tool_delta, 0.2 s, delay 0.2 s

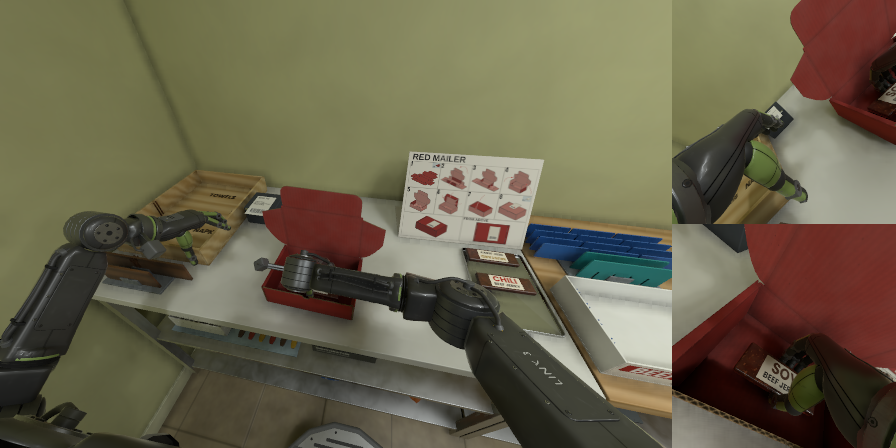R -62 563 378, 0 100 0, 23 0 97, 46, tips 14 13 124, 21 74 125, 4 74 125, -12 74 121, -27 71 109. L -330 427 413, 12 97 23, -45 26 -85, 96, tips 15 12 123, 21 -104 125, 4 -106 126, -13 -106 121, -28 -103 103. Base. Camera 580, 0 66 75, 100 0 0

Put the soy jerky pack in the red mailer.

R499500506501499500507t500496500i500505500m500505500r500504500l500505500 L499499501t500499501i500499500m500500500r500500500l500498500 B500500500
